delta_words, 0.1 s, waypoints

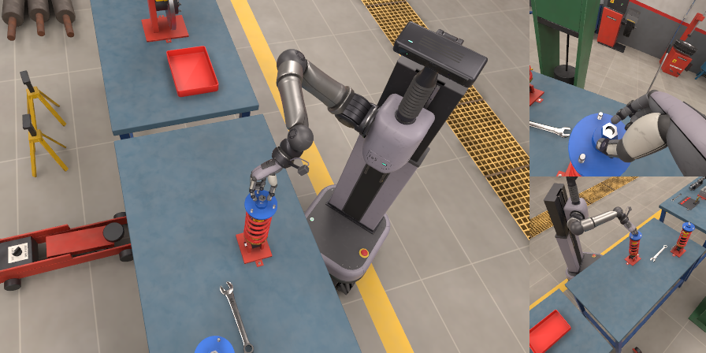R 88 1013 592, 4 88 -47, -100 0 -8, 16, tips 13 19 105, 13 59 105, 5 37 61, -8 34 55. Base. Camera 1349, 8 83 55, 100 -9 0

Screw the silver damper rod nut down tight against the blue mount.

R left 10 tipaway 0 open 1t500501500i500499500m500500500r500500500 B500500500
